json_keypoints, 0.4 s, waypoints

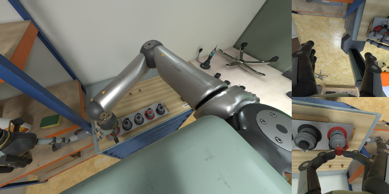R 389 77 950, 27 14 -95, -20 98 8, 16, tips 0 -20 129, 23 92 138, 0 13 131, -23 91 138. L 347 314 1105, 0 0 -100, 0 -100 0, 126, tips 0 76 145, 23 -74 147, 0 -74 147, -23 -74 147. Base. Camera 120 -29 1551, 52 -25 -81, -43 -90 0
{"right": {"points": [356.0, 61.0, 1064.3, 392.1, 59.6, 948.5, 385.0, 94.9, 951.4], "thumb": [0.0, -20.5, 128.5], "index": [23.0, 91.5, 137.5], "middle": [0.0, 13.3, 130.6], "ring": [-23.0, 90.6, 137.9]}, "left": {"points": [347.6, 313.9, 1225.0, 347.3, 240.8, 1105.0, 347.3, 386.9, 1105.0], "thumb": [0.0, 75.7, 144.9], "index": [23.0, -74.1, 146.5], "middle": [0.0, -74.1, 146.5], "ring": [-23.0, -74.1, 146.5]}, "base": [0.0, 0.0, 0.000]}

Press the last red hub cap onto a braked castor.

{"right": {"points": [373.1, 67.9, 1060.6, 391.6, 66.3, 941.6, 387.6, 86.9, 942.5], "thumb": [0.0, -18.8, 127.6], "index": [23.0, 91.0, 137.7], "middle": [0.0, 9.5, 129.5], "ring": [-23.0, 90.6, 137.8]}, "left": {"points": [347.8, 313.6, 1224.9, 347.5, 240.6, 1104.9, 347.5, 386.7, 1105.0]}}
